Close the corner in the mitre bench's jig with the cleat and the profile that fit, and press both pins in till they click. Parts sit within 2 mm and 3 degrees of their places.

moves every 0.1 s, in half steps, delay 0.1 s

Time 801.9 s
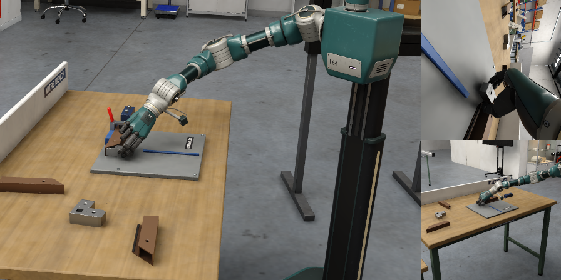C521 R441682704435576504497503400042t515520624i524576625m506576625r490540563l479539557e512624794

R503444499t500493500i500506500m500505500r500500502
R504446501t500491500i500509500m500509500r500500502l501499502
R504460501l501500501
R503480499i500504500m500504500l501500501
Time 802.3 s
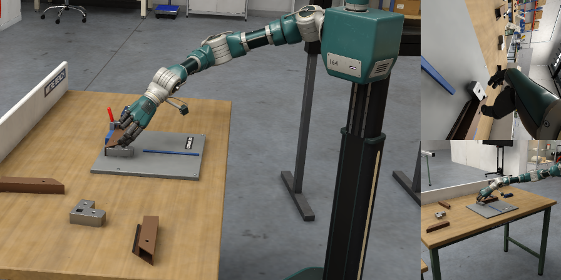C521 R441672704435576504497503400055t515512624i524582625m506582625r490540565l478539559e511621796

R503494499
hold
hold
B502502500
B509510500
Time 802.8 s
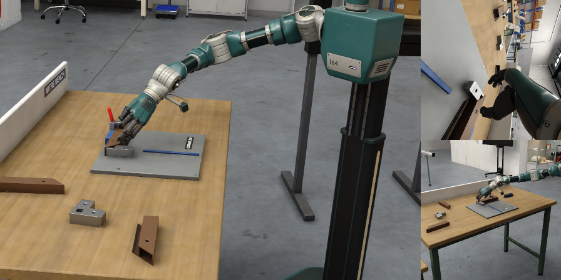C521 R441670704435576504497503400060t515510624i524584625m506584625r490540566l479539559e511620796

B519520499
B530531499
B538539499
B543544499
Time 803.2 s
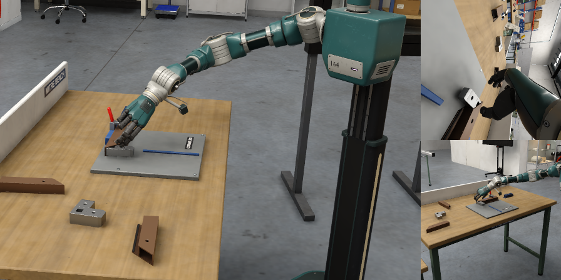C521 R441670695435576504497503400060t515510624i524584625m506584625r490540566l479539559e511620786

B544546499
B543544499
B539541498
B533534498
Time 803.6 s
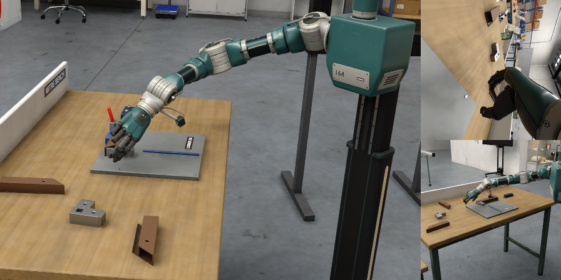C521 R440670668435576504497503400060t515510624i524584625m506584625r490540566l479539559e510620761

B525526499
B515516500
hold
hold
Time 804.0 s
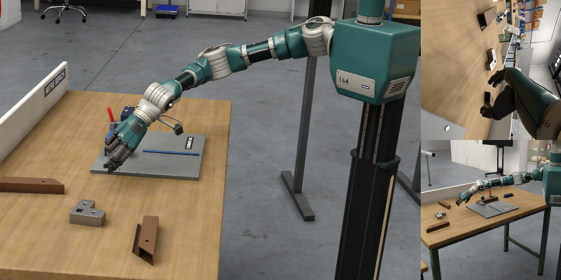C521 R439670652435576505496503400060t515510624i524584625m506584625r490540566l479539559e510620746

hold
hold
hold
hold
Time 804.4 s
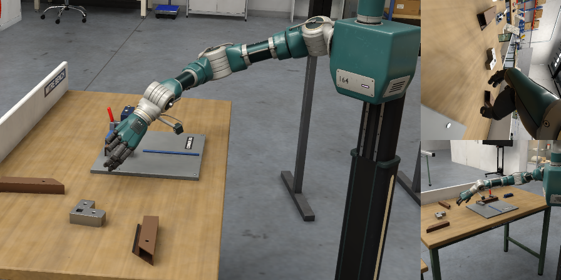C521 R439670654435576504496503400060t515510624i524584625m506584625r490540566l479539559e510620746

hold
hold
hold
hold
